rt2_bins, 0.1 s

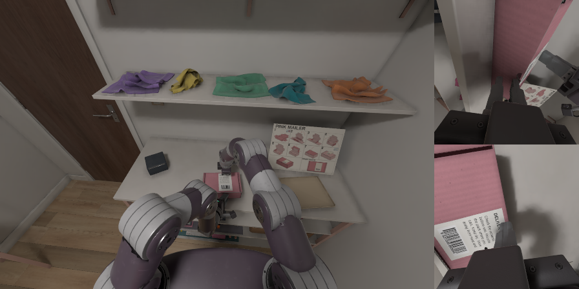R 584 -57 81, 24 0 -97, 97 0 24, 0. L 436 -53 53, 80 -41 -45, 49 0 87, 16. Base. Camera 23 -1 859, 72 -1 -70, -1 -100 0

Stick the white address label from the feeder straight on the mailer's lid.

0 127 128 128 128 128 128 254 128 128 128 128 128 128 211 128 128 128
